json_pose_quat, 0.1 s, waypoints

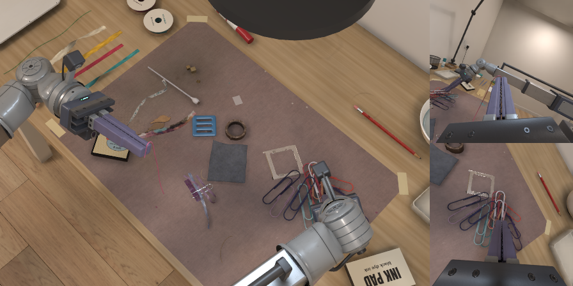R 845 -215 31, 44 31 -85, 82 -53 23, 1. L 604 15 266, 11 -98 14, -87 -3 50, 1. Camera 405 -339 1046, 33 32 -89, 71 -71 1
{"right": {"position": [0.845, -0.215, 0.031], "rotation": [0.023, -0.829, -0.486, -0.277], "gripper": 0.001}, "left": {"position": [0.604, 0.015, 0.266], "rotation": [0.632, 0.586, -0.293, 0.413], "gripper": 0.001}}

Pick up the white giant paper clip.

{"right": {"position": [0.848, -0.217, 0.035], "rotation": [0.029, -0.825, -0.484, -0.290], "gripper": 0.003}, "left": {"rotation": [0.628, 0.591, -0.295, 0.411], "gripper": 0.004}}
